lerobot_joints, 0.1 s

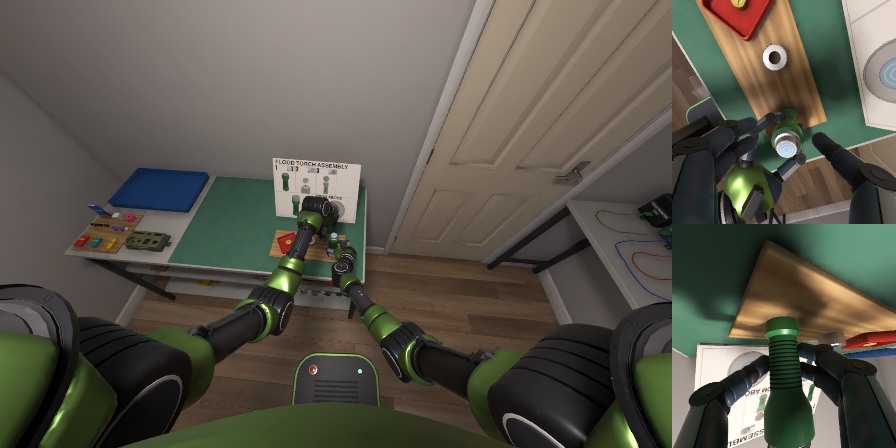R joints -32 10 58 -78 -43 -15, 623 23 55, 73 42 -54, -50 87 0, 24, tips 0 -21 145, 12 21 146, -12 19 146. L joints -16 21 76 12 -61 161, 632 47 150, -3 1 -100, 85 -53 -3, 60, tips 0 40 145, 12 -37 146, -12 -37 147. Torso joints 786. Camera 106 2 959, 57 2 -82, 3 -100 0
{"right_j1.pos": -31.7, "right_j2.pos": 9.8, "right_j3.pos": 57.6, "right_j4.pos": -78.0, "right_j5.pos": -42.7, "right_j6.pos": -15.0, "right_grip.pos": 19, "right_thumb_x.pos": 0.0, "right_thumb_y.pos": -21.0, "right_thumb_z.pos": 144.6, "right_index_x.pos": 11.5, "right_index_y.pos": 21.1, "right_index_z.pos": 145.7, "right_middle_x.pos": -11.5, "right_middle_y.pos": 19.4, "right_middle_z.pos": 145.5, "left_j1.pos": -15.6, "left_j2.pos": 21.2, "left_j3.pos": 76.1, "left_j4.pos": 11.9, "left_j5.pos": -60.9, "left_j6.pos": 161.3, "left_grip.pos": 47, "left_thumb_x.pos": 0.0, "left_thumb_y.pos": 39.6, "left_thumb_z.pos": 145.2, "left_index_x.pos": 11.5, "left_index_y.pos": -37.0, "left_index_z.pos": 146.4, "left_middle_x.pos": -11.5, "left_middle_y.pos": -37.1, "left_middle_z.pos": 146.7, "t1.pos": 785.6}

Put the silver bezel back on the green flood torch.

{"right_j1.pos": -31.7, "right_j2.pos": 9.8, "right_j3.pos": 57.6, "right_j4.pos": -78.1, "right_j5.pos": -42.7, "right_j6.pos": -14.9, "right_grip.pos": 7, "right_thumb_x.pos": 0.0, "right_thumb_y.pos": 3.4, "right_thumb_z.pos": 134.4, "right_index_x.pos": 11.5, "right_index_y.pos": -1.4, "right_index_z.pos": 136.9, "right_middle_x.pos": -11.5, "right_middle_y.pos": -1.9, "right_middle_z.pos": 136.8, "left_j1.pos": -11.4, "left_j2.pos": 23.3, "left_j3.pos": 68.3, "left_j4.pos": 11.5, "left_j5.pos": -57.7, "left_j6.pos": 160.2, "left_grip.pos": 53, "left_thumb_x.pos": 0.0, "left_thumb_y.pos": 43.4, "left_thumb_z.pos": 145.0, "left_index_x.pos": 11.5, "left_index_y.pos": -41.2, "left_index_z.pos": 146.2, "left_middle_x.pos": -11.5, "left_middle_y.pos": -41.3, "left_middle_z.pos": 146.5, "t1.pos": 785.6}
